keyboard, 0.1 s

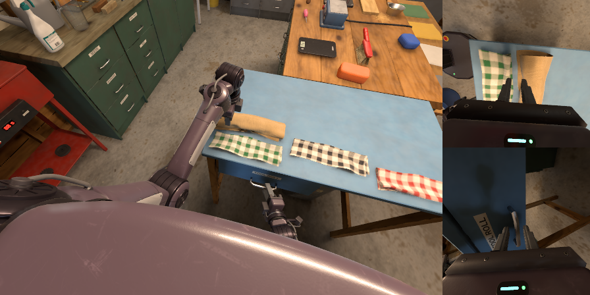R 194 756 247, -6 39 92, -11 91 -39, 30. L 29 549 458, 2 100 7, 27 -7 96, 20. Base. Camera 1517, 0 86 52, 100 0 0

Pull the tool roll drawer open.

R> f2 w2
